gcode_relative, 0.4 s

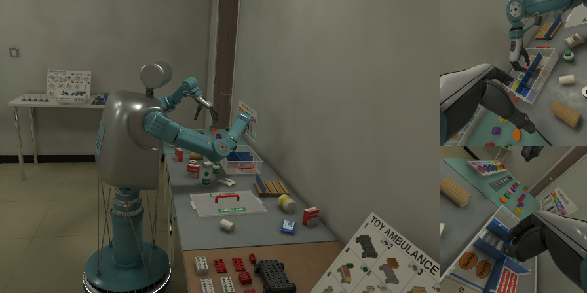R 598 3 892, 2 6 -100, 26 96 6, 14, tips 15 32 124, 21 62 125, 4 61 125. L 475 159 1018, 0 0 -100, -82 57 -1, 96, tips 15 12 123, 21 -106 124, 4 -106 125. Base. Camera -259 -1683 1482, 40 87 -30, 92 -40 7

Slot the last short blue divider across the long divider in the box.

T1 G91 G1 X-0.5 Y-12.3 Z-0.1 A-0.5 B0.0 C-3.0 S16.3
T1 M100 (index) 0.0 0.9 0.0
